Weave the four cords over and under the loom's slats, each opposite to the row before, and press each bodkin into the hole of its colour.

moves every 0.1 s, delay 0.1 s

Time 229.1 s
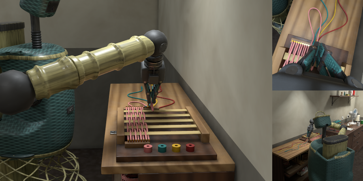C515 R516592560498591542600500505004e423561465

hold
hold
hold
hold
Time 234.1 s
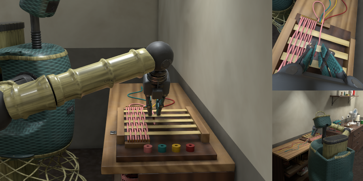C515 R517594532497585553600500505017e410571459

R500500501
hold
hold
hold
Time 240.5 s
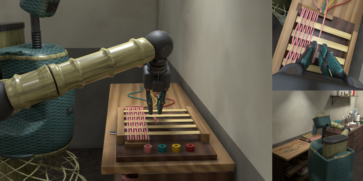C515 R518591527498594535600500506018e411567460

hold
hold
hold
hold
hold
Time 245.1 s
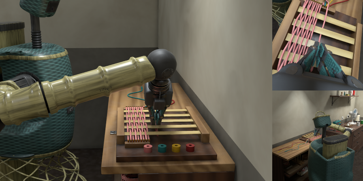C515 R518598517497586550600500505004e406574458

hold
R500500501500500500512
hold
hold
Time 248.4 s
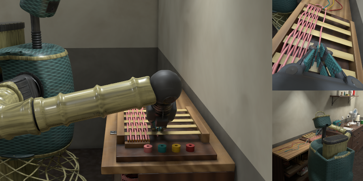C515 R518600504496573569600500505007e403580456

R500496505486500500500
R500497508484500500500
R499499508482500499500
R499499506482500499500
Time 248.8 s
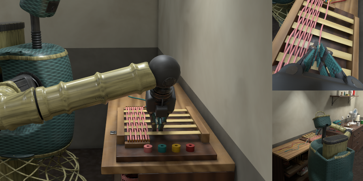C515 R518598505497584554600500505007e404576457

R500500504484500500500
R501500503486500500500
R500499501489500499500
R500498499490500499500e505496502
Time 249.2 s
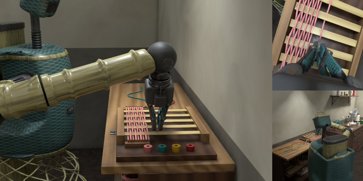C515 R518598507498595531600500506007e406570458

R500497498491500500500
R500497497492500500500
R500495494494500500500
R500494492
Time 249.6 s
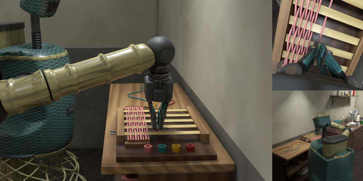C515 R518597506499598518600500506007e407568459

R501494489502500500500
R501493487506500500500
R501492482511500500500
R501493477514500501500
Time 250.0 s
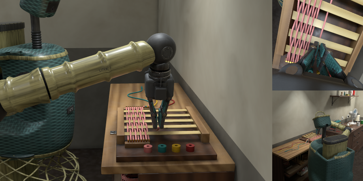C515 R519594501499598520600500506007e407568459

R502496470515500501500
R503499466516500500500e499513497
R503504464516500500500e501516497
R503509465515500501500
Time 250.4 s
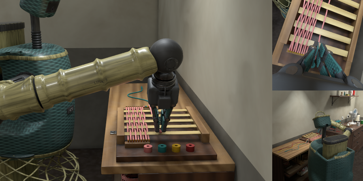C515 R520592488498591542600500506007e405572458

R502509473512500501500
R501507483507500500500
R500504493
R500502499500500500500
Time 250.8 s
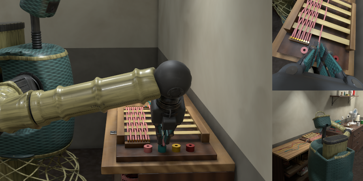C515 R521596476497581558600500506007e406576457

R500501501
hold
hold
R500500501500500500511
hold
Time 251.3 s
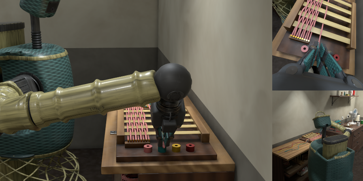C515 R521597475497581559600500506007e406577457

hold
hold
R500496504496500500500
R500491509488500499500
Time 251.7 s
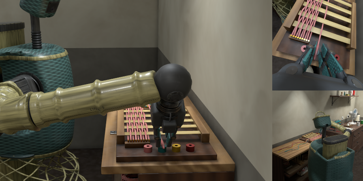C515 R521597475497581559600500506018e406577457

R499489516483500499500
R499490521482500499500
R500493517486500500500
R500496508493500500500
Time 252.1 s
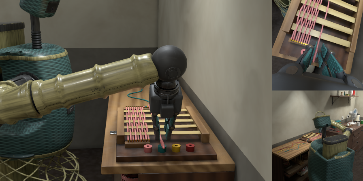C515 R520593481498592540600500506018e405572458

hold
hold
hold
hold
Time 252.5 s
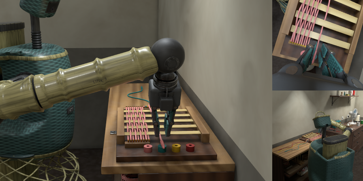C515 R520592483498594534600500506018e405570458

R500501501493500500500
R500502501484501500500e501495501
R500502501475500499500
R500504499469500499500
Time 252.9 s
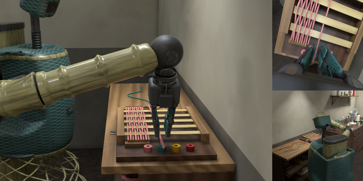C515 R520593483499598518600500505018e406569459

R500505498467500499500
R500506498467500499500e502471509
R500506497466500498500e502463512
R500504496467500498500e504464513
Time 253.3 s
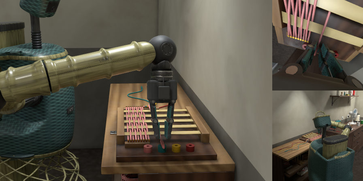C515 R520596481501595469600500505018e407560461

R500505495471500499500e507464515
R500505495477501499500e508464517
R500503497484500499500e506472514
R500501498489500500500
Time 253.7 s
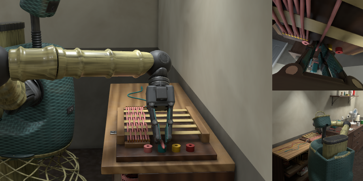C515 R521598479504576435600500505018e409545467

hold
hold
R499500501500500500500
hold
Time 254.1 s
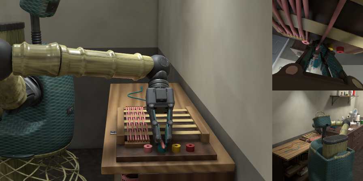C515 R520598479503571430600500505018e410541470

hold
R500499500
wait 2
R500500501500500500482
hold
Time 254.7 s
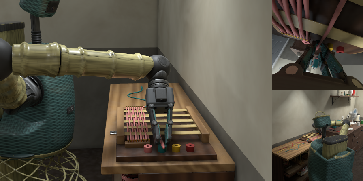C515 R520598479504571430600500505018e410541470

hold
hold
R500499500501500500500
R499495499506500500500
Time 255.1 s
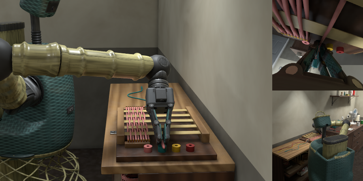C515 R520598479504571430600500505008e410541470

R498491498513500501500
R496488496520500501500
R496486496526500501500
R495487496530500501500
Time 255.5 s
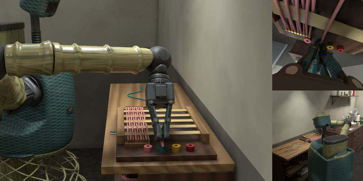C515 R520595478502583444600501505008e406542468

R495489497531500501500e485518490
R493491498532500501500e487522489
R492493498533500501500
R491496499533500501500
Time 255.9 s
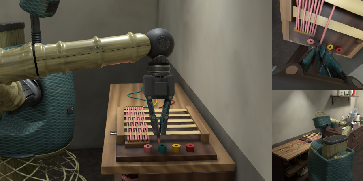C515 R517591476500599487600500505008e399549463

R489498500533500501500
R489501500534500501500
R490504500533500502500
R493505501529499502500
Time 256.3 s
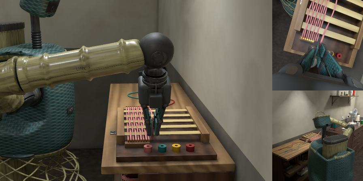C515 R513589476498593537600500505008e395558460

R495505502523499501500
R497505502516500501500
R499504502510501501500
R500501501505500500500
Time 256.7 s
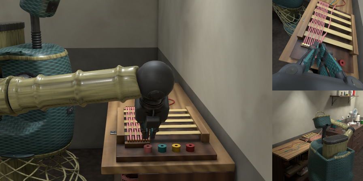C515 R510592476496574567600500506008e395566458

hold
hold
hold
R500500501
Re500504499
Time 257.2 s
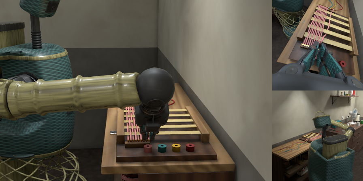C515 R510592476496571571600500506008e395566457

hold
hold
R500499497
R500499493
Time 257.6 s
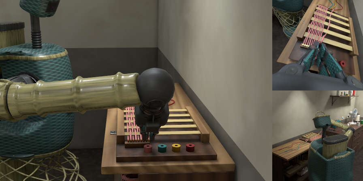C515 R510592476496571571600500506008e395567457

R500503491
R500506490
R501505492
R501504495
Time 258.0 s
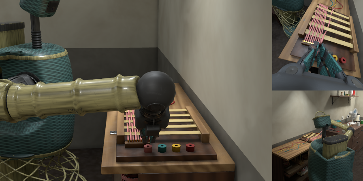C515 R510594472496571571600500506008e396568457

R500505498
R500507500
R500505501
hold
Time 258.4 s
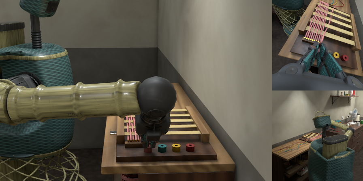C515 R510596471496570571600500506008e396568457

R500501501
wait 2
R500504501
R500507501
R500509501
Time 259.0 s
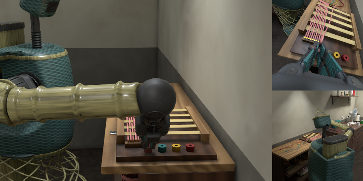C515 R510597471496570571600500506008e396569457

R500509501
R500509501
hold
R501504501
